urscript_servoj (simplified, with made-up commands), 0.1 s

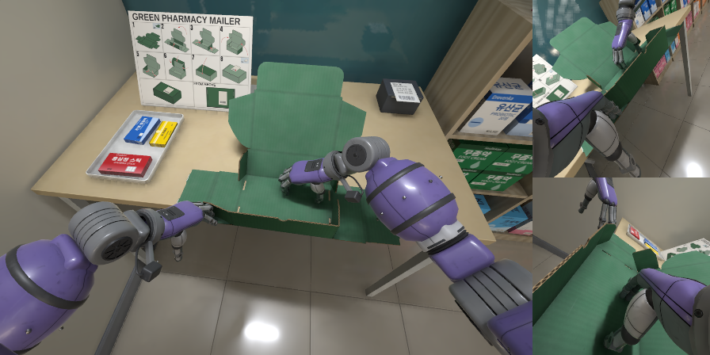R joints 55 23 -42 84 62 -67 -47, 498 -43 17, 6 0 -100, 22 98 1, 70, tips 16 1 124, 20 84 124, 4 88 125, -12 89 122. L joints 4 46 -11 131 34 -60 7, 340 196 30, -1 0 -100, -88 48 1, 93, tips 15 7 125, 21 -101 126, 4 -101 125, -12 -101 121. Torso joints 467. Base. Head 7 53. Camera 141 8 547, 60 7 -79, 12 -99 0
right: servoj([0.9601, 0.4056, -0.7298, 1.4732, 1.0829, -1.1716, -0.8232])
right: rq_move(69)
right: set_thumb([0.016, 0.001, 0.124])
right: set_index([0.020, 0.084, 0.124])
right: set_middle([0.004, 0.088, 0.125])
right: set_ring([-0.012, 0.089, 0.122])
left: servoj([0.0701, 0.7999, -0.1935, 2.2927, 0.5899, -1.0528, 0.1301])
left: rq_move(8)
left: set_thumb([0.015, 0.007, 0.125])
left: set_index([0.021, -0.101, 0.126])
left: set_middle([0.004, -0.101, 0.125])
left: set_ring([-0.012, -0.101, 0.121])
set_torso([0.467])
set_base([0.000, 0.000, 0.0000])
set_head([0.1197, 0.9189])

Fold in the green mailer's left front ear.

right: servoj([0.9510, 0.3974, -0.7364, 1.4413, 1.0839, -1.1552, -0.8497])
right: rq_move(79)
right: set_thumb([0.015, 0.007, 0.124])
right: set_index([0.021, 0.087, 0.125])
left: servoj([0.2081, 0.8595, -0.2456, 2.1989, 0.7708, -0.9923, -0.0132])
left: rq_move(5)
left: set_index([0.021, -0.102, 0.126])
left: set_middle([0.004, -0.102, 0.125])
left: set_ring([-0.013, -0.102, 0.122])
set_base([0.000, 0.000, -0.0001])
